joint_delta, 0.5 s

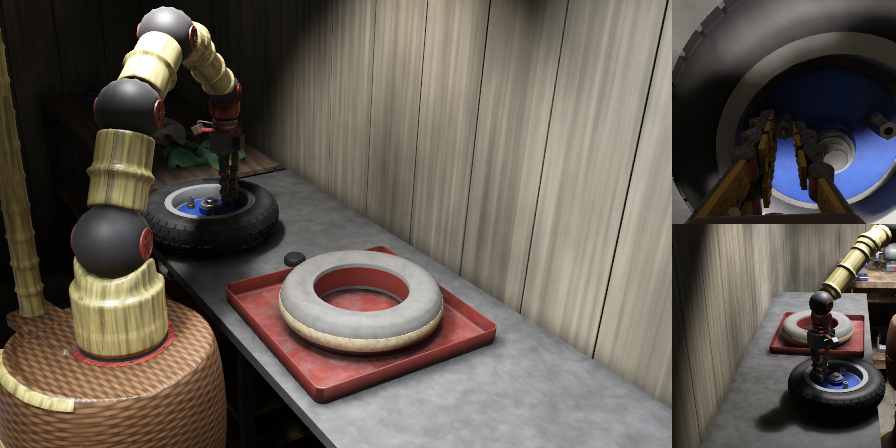R joints -31 32 24 68 0 56 99, 631 357 109, -1 0 -100, -93 -36 1, 16. Torso joints 250. Base. Camera -600 -960 849, 72 55 -42, 62 -78 3

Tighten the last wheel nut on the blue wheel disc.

R500502499498500502500510 B500500500
